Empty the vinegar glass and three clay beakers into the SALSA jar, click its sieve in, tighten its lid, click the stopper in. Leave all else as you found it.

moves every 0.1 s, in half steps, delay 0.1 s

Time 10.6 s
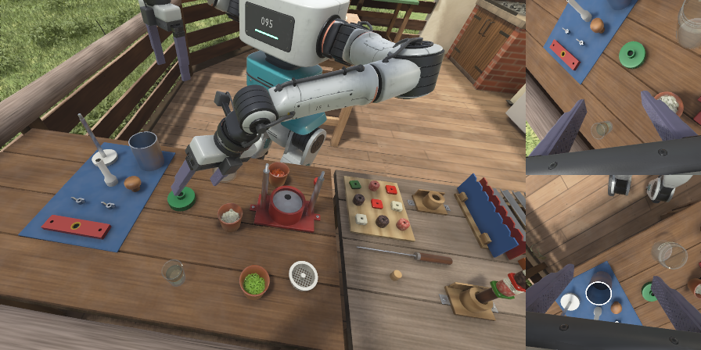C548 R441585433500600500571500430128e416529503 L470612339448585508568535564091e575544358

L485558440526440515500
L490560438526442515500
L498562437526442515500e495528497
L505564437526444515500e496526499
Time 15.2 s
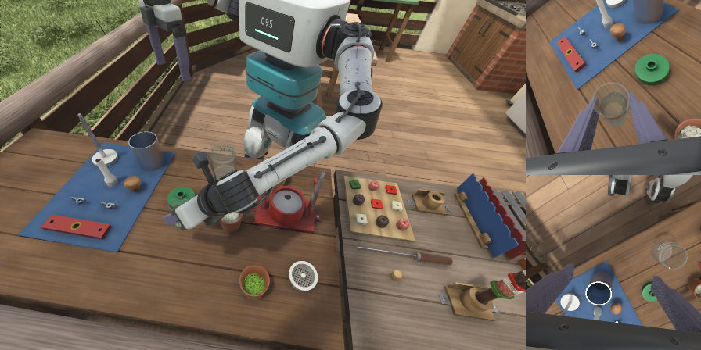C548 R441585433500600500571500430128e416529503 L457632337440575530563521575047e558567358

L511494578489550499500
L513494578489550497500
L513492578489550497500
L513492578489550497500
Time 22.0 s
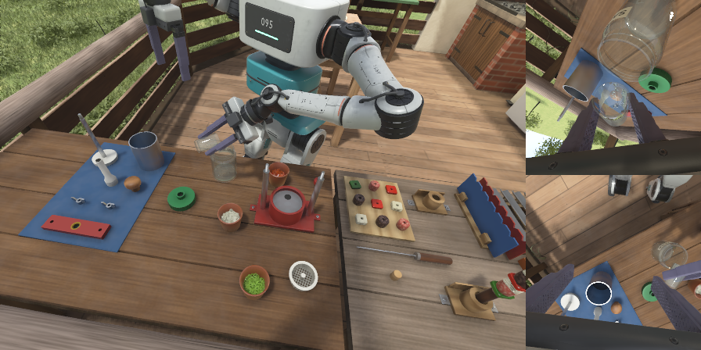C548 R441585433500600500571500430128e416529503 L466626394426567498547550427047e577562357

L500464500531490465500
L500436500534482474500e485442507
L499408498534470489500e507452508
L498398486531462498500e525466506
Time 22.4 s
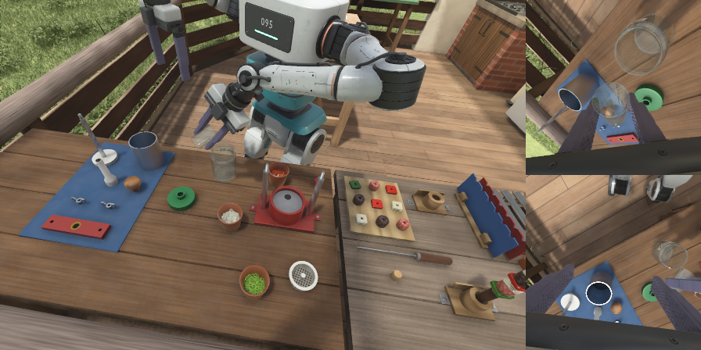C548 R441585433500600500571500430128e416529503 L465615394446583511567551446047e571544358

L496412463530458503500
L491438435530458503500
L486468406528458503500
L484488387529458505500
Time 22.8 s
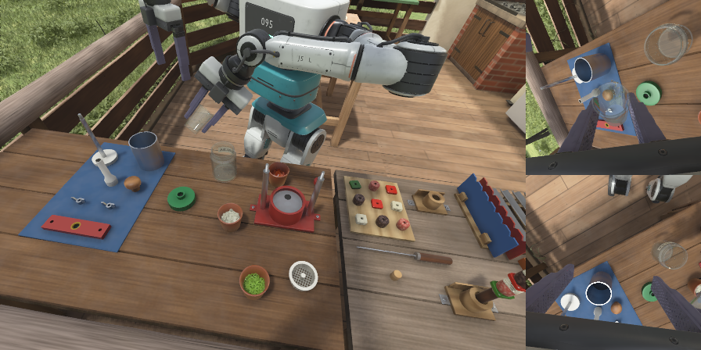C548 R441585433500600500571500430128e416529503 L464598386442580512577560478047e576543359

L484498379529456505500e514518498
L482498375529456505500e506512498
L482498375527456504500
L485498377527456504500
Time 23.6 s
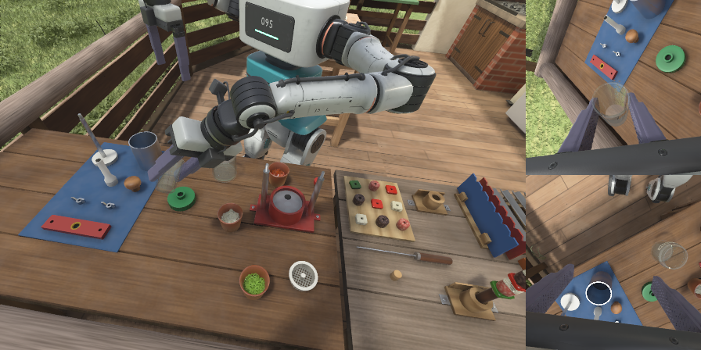C548 R441585433500600500571500430128e416529503 L457596332431572505562556555047e573550357

L488524399527456504500
L489548422527456504500
L493582454527456504500
L497606478527456504500
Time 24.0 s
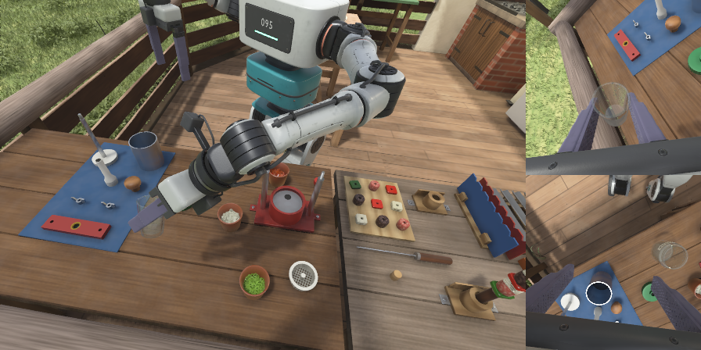C548 R441585433500600500571500430128e416529503 L454604308429570497534539586047e561557358

L501618489527456504500e504544499
L501622491529456505500e494544502
L498622494529458505500e481546506
L501620496527460504500
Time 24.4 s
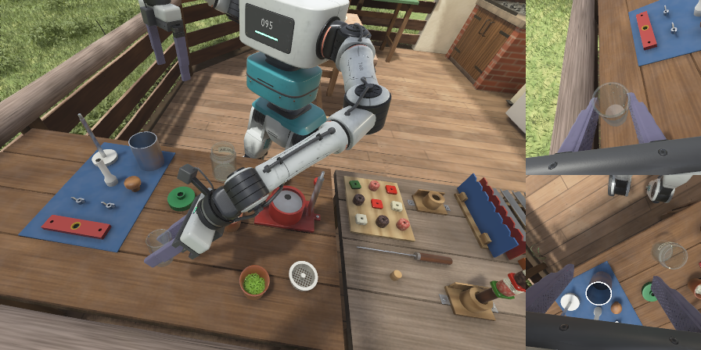C548 R441585433500600500571500430128e416529503 L454631305429569488501519598047e559567358

L501614496524462503500
L501598496520470502500
L501570497513482500500
L502546499506492500500
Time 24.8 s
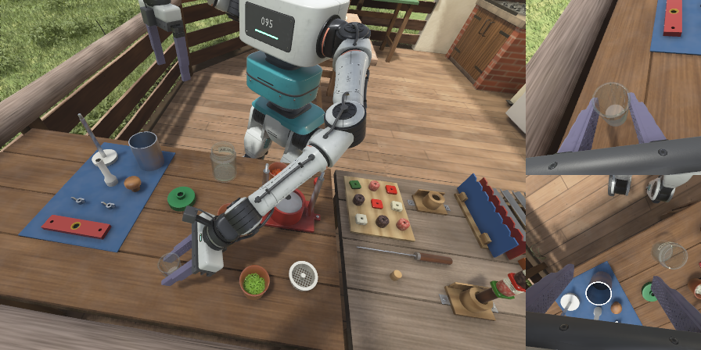C548 R441585433500600500571500430128e416529503 L454652304431570482478503597047e555577361

L500522500
L498508501500500500519
L499502498
hold
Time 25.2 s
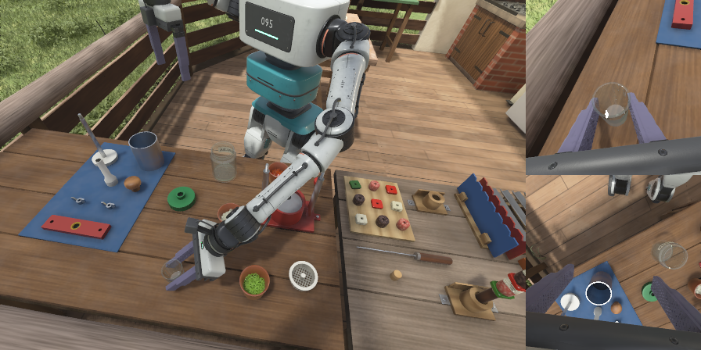C548 R441585433500600500571500430128e416529503 L454659304432571482474500597047e552582363

hold
hold
hold
hold
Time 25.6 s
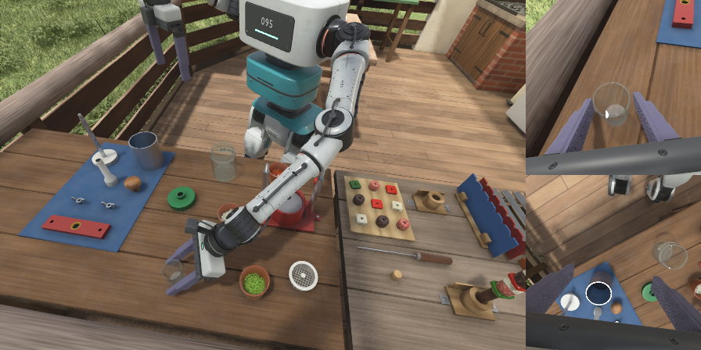C548 R441585433500600500571500430128e416529503 L454659304432571482474500597066e551582363

hold
L507486502
L518470505
L533448506
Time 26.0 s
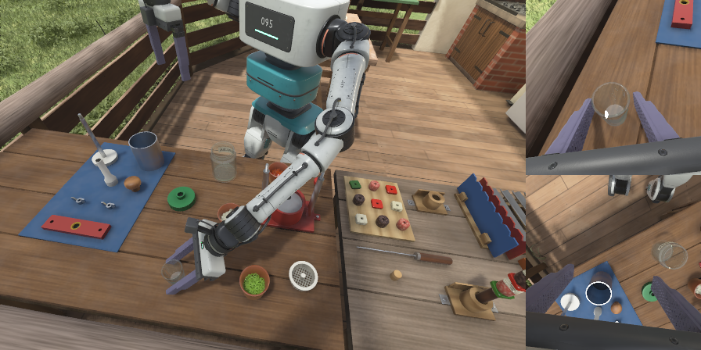C548 R441585433500600500571500430128e416529503 L455657305432571482474500597066e556578361

L544430513500500500540
L551428521500506500540e578434481
L554440529500516500540e575456490
L555466541502532499538e567490499
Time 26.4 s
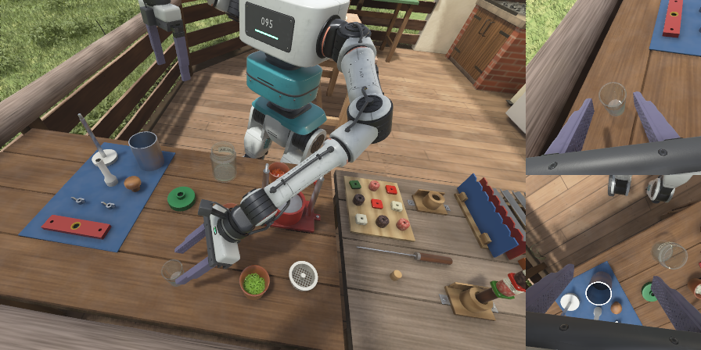C548 R441585433500600500571500430128e416529503 L465643308431570483477501597087e572565357

L557488551502548499500
L559502558500558500500
L563510564500562500500
L564512565502564499500
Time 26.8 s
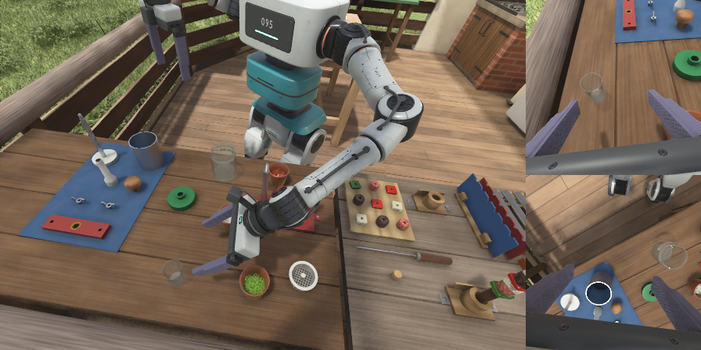C548 R441585433500600500571500430128e416529503 L477640318430571505507501600114e581569358

L565512563502564499500
L562512562500562500500
L559512557500556500500e485504499
L545510542502542499500
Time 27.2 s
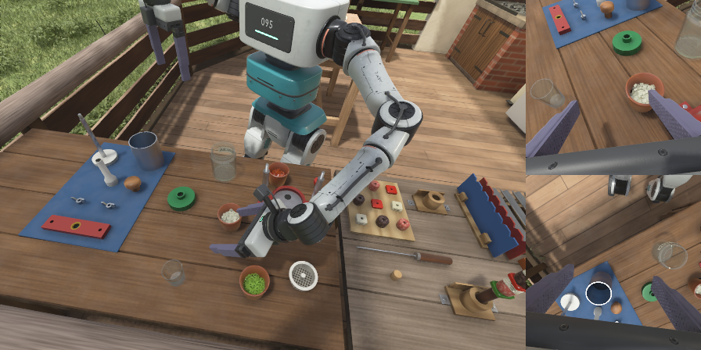C548 R441585433500600500571500430128e416529503 L491642332440571536553501585114e582572359

L530506526502526499500
L515504514502514499500
hold
hold
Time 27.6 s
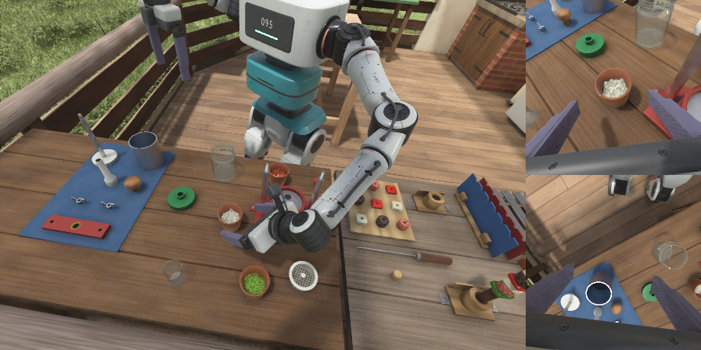C548 R441585433500600500571500430128e416529503 L498644338449571550570500571114e580573358

L500500500
L498502501500500500477
L492510507
L483524518
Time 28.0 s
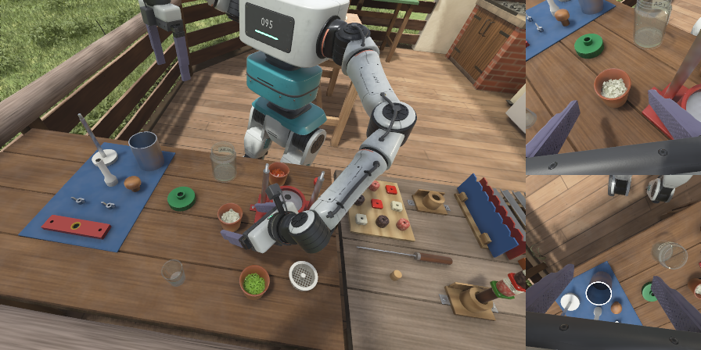C548 R441585433500600500571500430128e416529503 L498644339450570550571500571114e579573358

L472542530
L462554538
L462552538
L468544531
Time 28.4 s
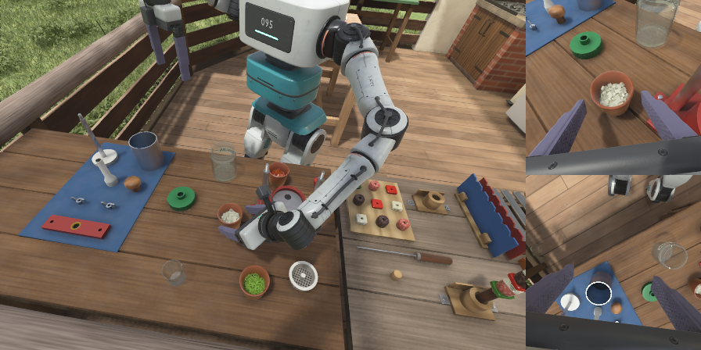C548 R441585433500600500571500430128e416529503 L492652345450570550571500571091e576577359

L479530519
L489516512
hold
L498502501
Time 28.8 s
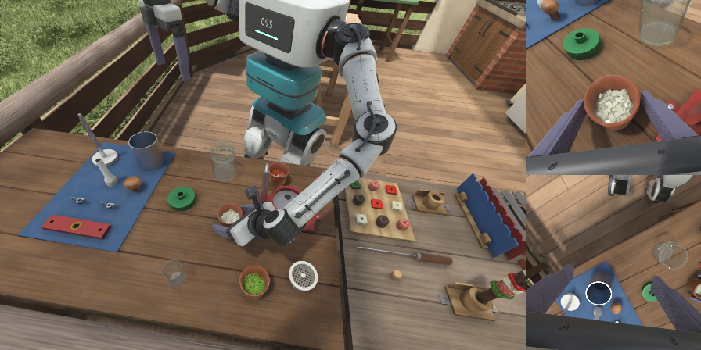C548 R441585433500600500571500430128e416529503 L487659350450570550571500571091e574581360

hold
L500500500500500500464
hold
L500500500
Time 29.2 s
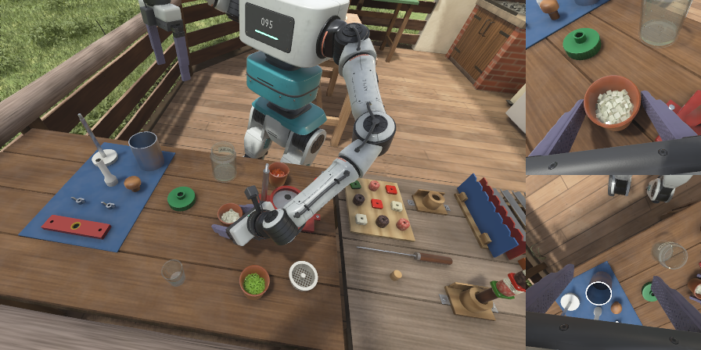C548 R441585433500600500571500430128e416529503 L487660350450570550571500571091e573581360

hold
hold
hold
hold
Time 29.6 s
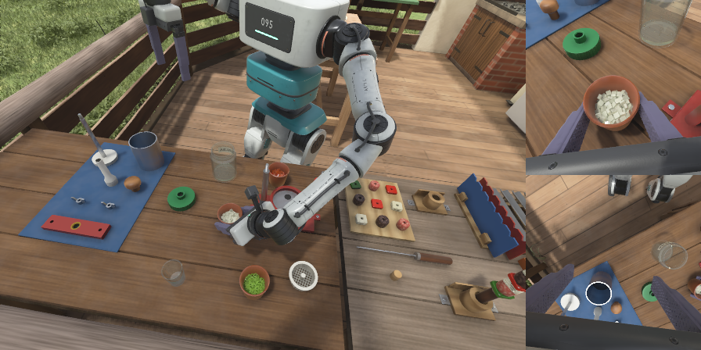C548 R441585433500600500571500430128e416529503 L487660350450570550571500571070e573581360

hold
L500490500
L499476503498500501500
L497446503490506503500e520464491
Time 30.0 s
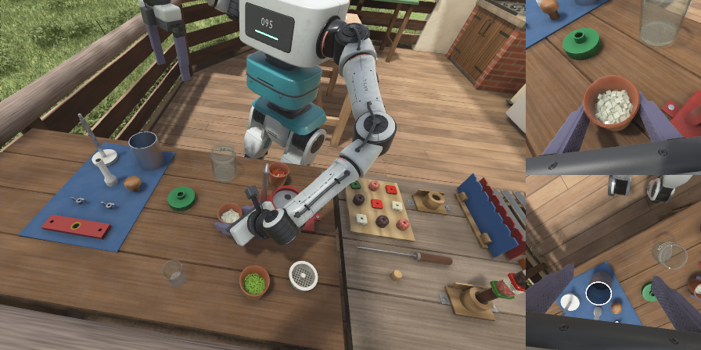C548 R441585433500600500571500430128e416529503 L487659350450571550571500571070e574581360

L497420505485516507500e524448490
L495400510478524509500
L492390515472530511500
L488390521468534512500
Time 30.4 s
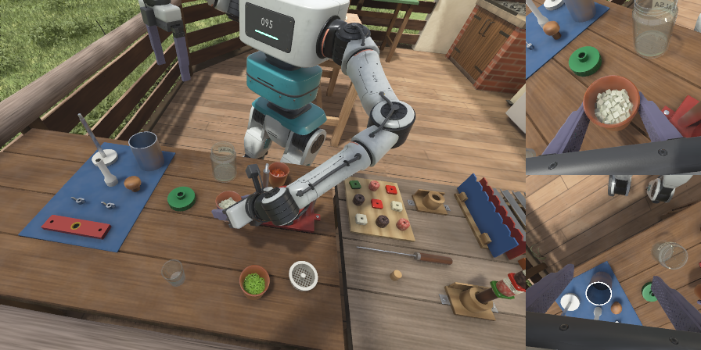C548 R441585433500600500571500430128e416529503 L486643351452574547578511562070e579571358

L483404531467534515500
L470434550469534514500
L457462573469534514500e489474497
L445484590469532514500e473478496
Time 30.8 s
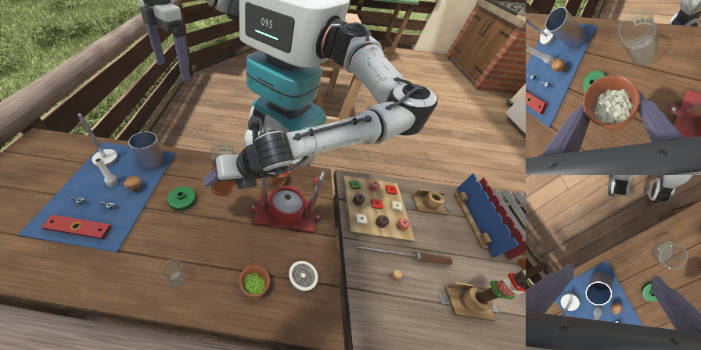C548 R441585433500600500571500430128e416529503 L482623359455580539588532535070e583562358

L441496597469532514500
L444508592468532512500
L450516584470530512500
L463520561480522511500
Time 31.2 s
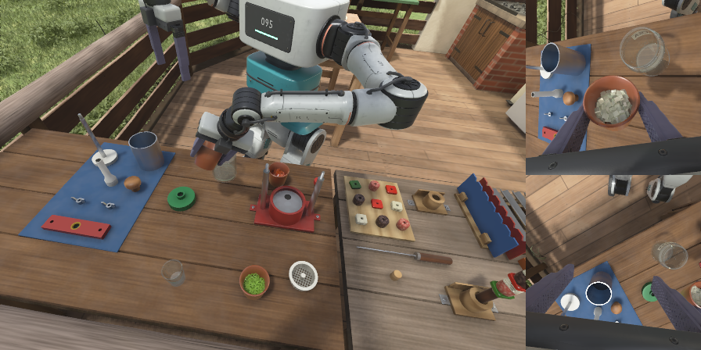C548 R441585433500600500571500430128e416529503 L468623381455585528588547498070e571558357

L478516537488514508500
L490510516
L499504504498502501500
L500500500
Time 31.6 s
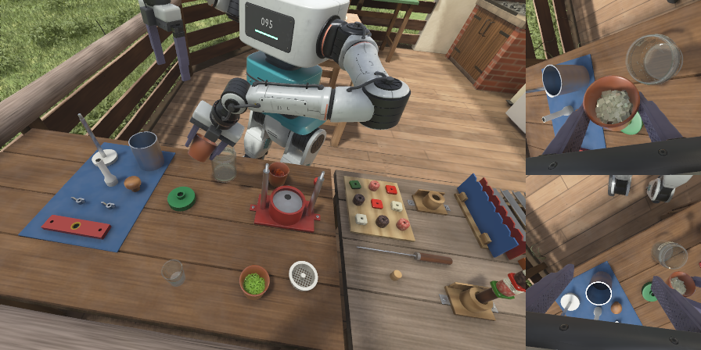C548 R441585433500600500571500430128e416529503 L463626389454585525585550486070e568559357

hold
hold
hold
hold
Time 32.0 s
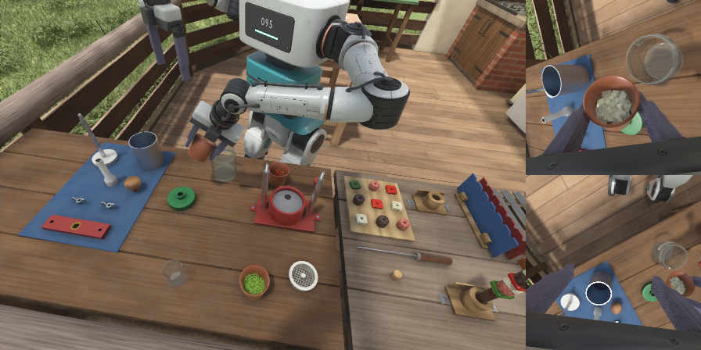C548 R441585433500600500571500430128e416529503 L463626389454585525585550485070e568559357

hold
L502498499497500503500
L502498499492500509500e513490500
L504498501484500516500
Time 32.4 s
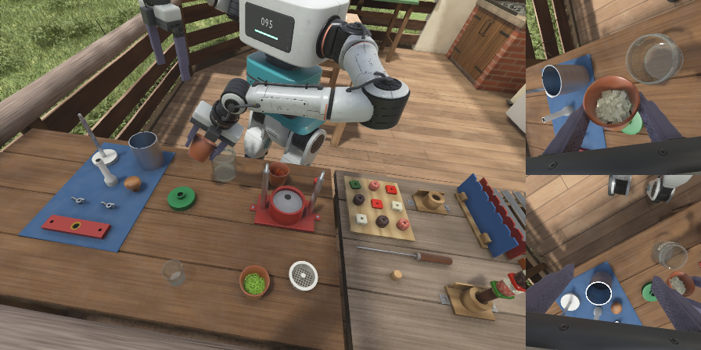C548 R441585433500600500571500430128e416529503 L463626388453585524585551485070e568559357

L505496503477498520500
L507496508476500525500
L507498508476502525500
L508500506476500525500
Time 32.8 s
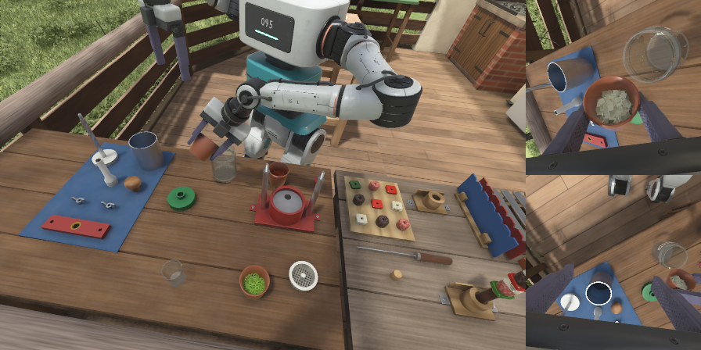C548 R441585433500600500571500430128e416529503 L465625390439579509575561475070e576559357

L506500506475500525500
L504502507475500525500
L503502503475500525500
L503500501476502525500
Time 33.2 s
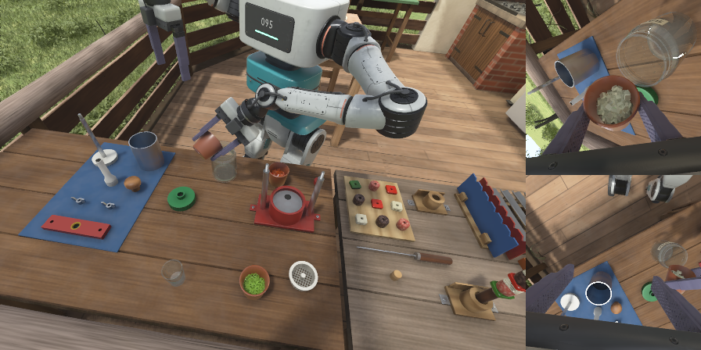C548 R441585433500600500571500430128e416529503 L466626391425566495563568463070e581568358

L503500501478500522500
L503498503479500519500
L503494503481500519500e511530509
L503494503481500519500
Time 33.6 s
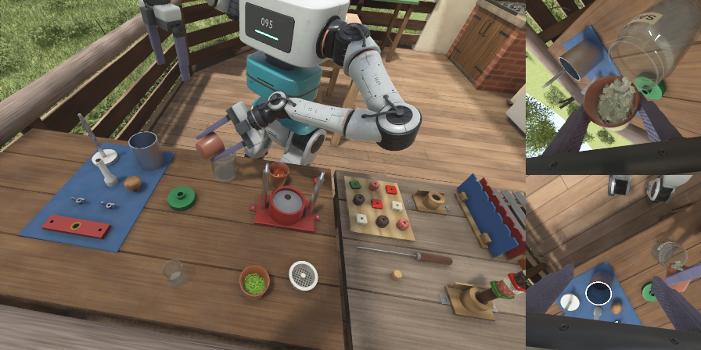C548 R441585433500600500571500430128e416529503 L467626392416553487553571453070e584576360

L504494505481500519500
L506492504481500519500
L506490504481500519500
L504490505481500519500
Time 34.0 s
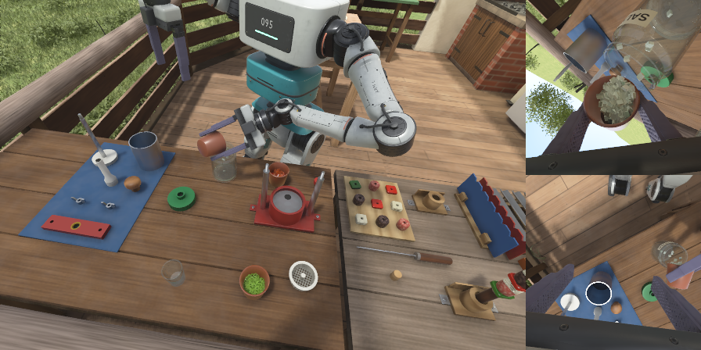C548 R441585433500600500571500430128e416529503 L468625393410539480543570442070e587583362

L504492505479500519500
L506492506480500521500e506526513
L507492508480500521500
L507492508480500521500
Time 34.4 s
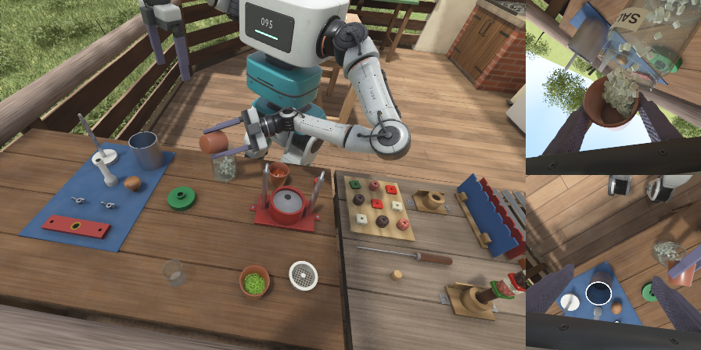C548 R441585433500600500571500430128e416529503 L469623394405519475531565431070e590591366

L507492508479500519500
L506494506484500516500
L504496505489500510500
L503498503494500506500
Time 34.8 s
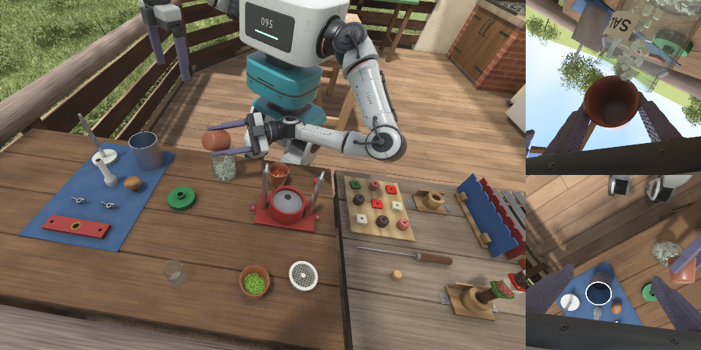C548 R441585433500600500571500430128e416529503 L471622395404503473523559423070e590595368

hold
hold
hold
hold
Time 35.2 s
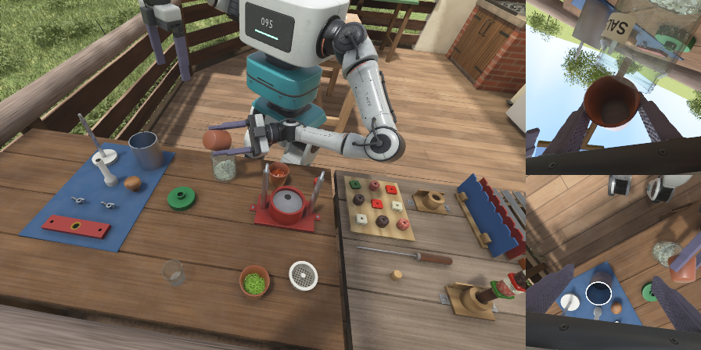C548 R441585433500600500571500430128e416529503 L471622396404500473522558421070e590596369

L497498497506500494500
L493498492516500484500
L488498489525500473500e495460478
L486500488533500466500e486444471
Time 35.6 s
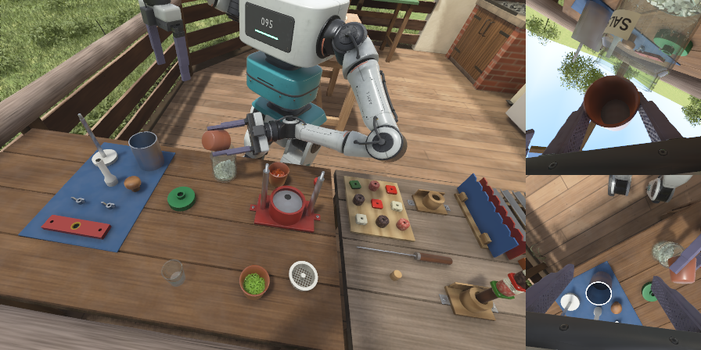C548 R441585433500600500571500430128e416529503 L470622395404511474527562427070e590591366

L481502479539500464500e477430468
L474504471541498465500e471428469
L460504454544494469500e465432476
L441504435544488475500e453438480
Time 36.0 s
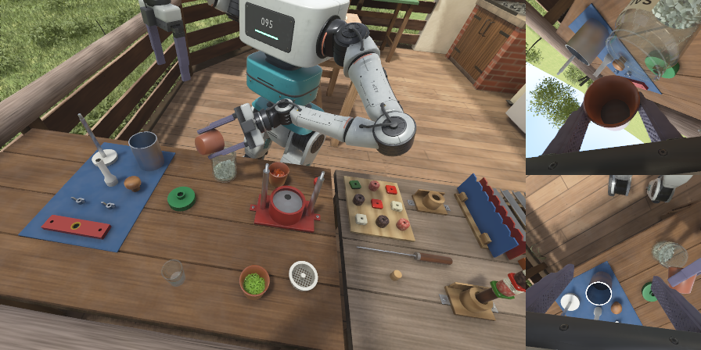C548 R441585433500600500571500430128e416529503 L466622390410539480543571444070e586580361

L428504421546486479500
L423506412546484481500
L430502416542484482500
L443500424539484483500
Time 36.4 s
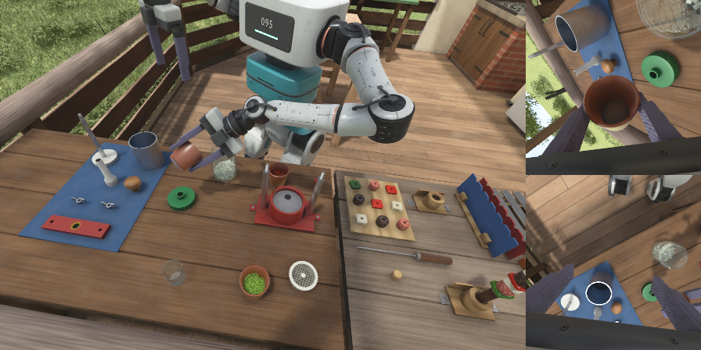C548 R441585433500600500571500430128e416529503 L448623371422561490562576479070e570564357

L465500432537484484500
L507502445539482485500
L554502459543482484500
L596500471545484483500
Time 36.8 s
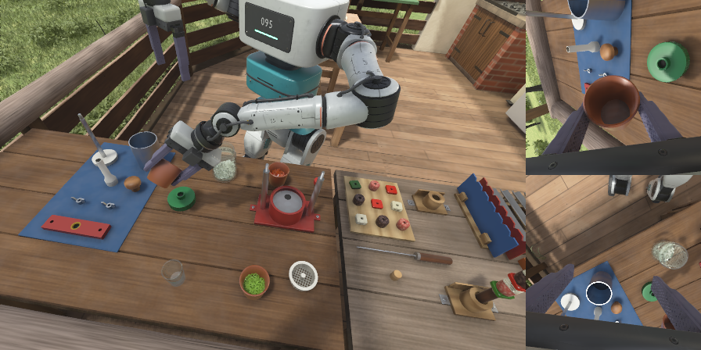C548 R441585433500600500571500430128e416529503 L443623358430571499571570506070e564559357

L620500482545484483500
L630500487544484481500
L625508489544484481500
L604526489544484481500
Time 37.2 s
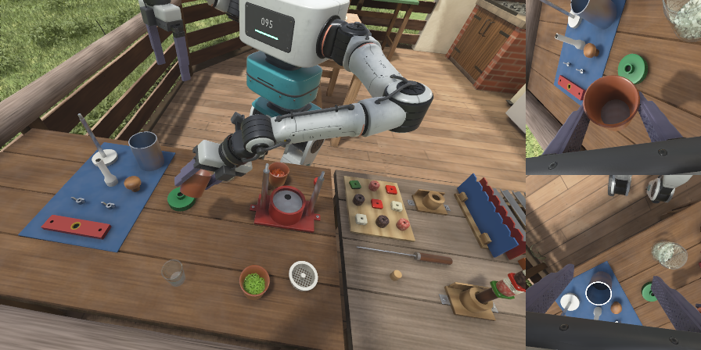C548 R441585433500600500571500430128e416529503 L468623352438577516576553537070e582561358

L579552491546484481500e516516503
L549586495546484479500
L523608499542484480500
L508614499537484484500
